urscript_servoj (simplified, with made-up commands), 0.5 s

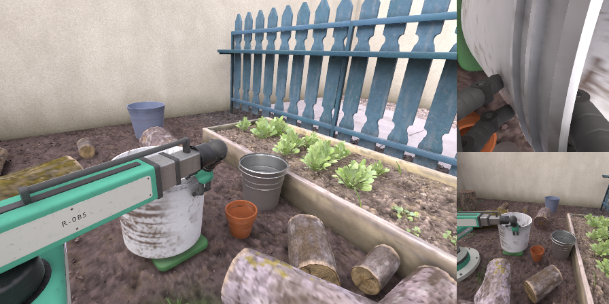R joints -16 47 66 36 -87 -88, 592 302 337, -12 58 -81, -19 78 59, 5, tips 18 -34 145, 18 -13 138, -18 -5 142, -18 -27 145. Torso joints 206. Camera 222 -512 849, 51 77 -38, 84 -55 1
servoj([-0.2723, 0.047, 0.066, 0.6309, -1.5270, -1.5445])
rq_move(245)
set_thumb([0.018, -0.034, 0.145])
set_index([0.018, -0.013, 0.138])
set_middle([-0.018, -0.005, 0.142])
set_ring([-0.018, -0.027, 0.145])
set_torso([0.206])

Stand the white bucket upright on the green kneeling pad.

servoj([-0.2749, 0.048, 0.067, 0.6319, -1.5323, -1.5388])
rq_move(220)
set_thumb([0.018, -0.042, 0.145])
set_index([0.018, -0.003, 0.140])
set_middle([-0.018, 0.006, 0.143])
set_ring([-0.018, -0.035, 0.146])
set_torso([0.210])
